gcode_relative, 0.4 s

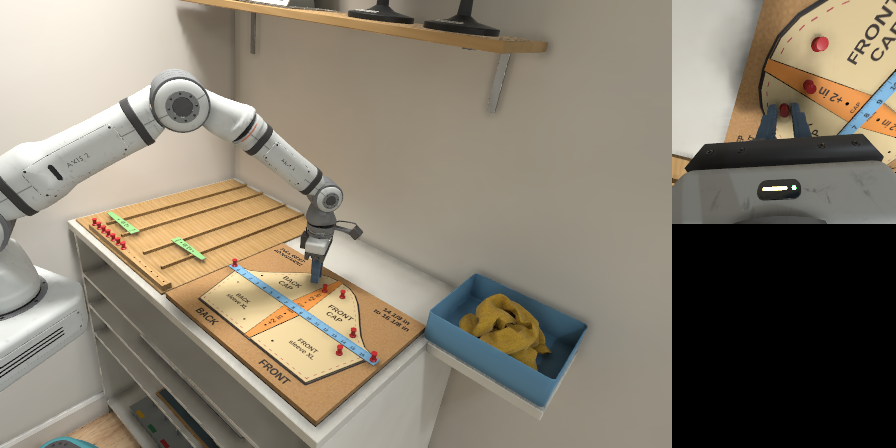R 525 -458 37, 0 0 -100, -98 -18 0, 20. Base. Camera -355 -787 665, 85 28 -45, 36 -93 10

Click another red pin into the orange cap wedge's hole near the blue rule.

G91 G1 X-1.3 Y8.0 Z20.0 A0.0 B0.0 C0.0 S24.2
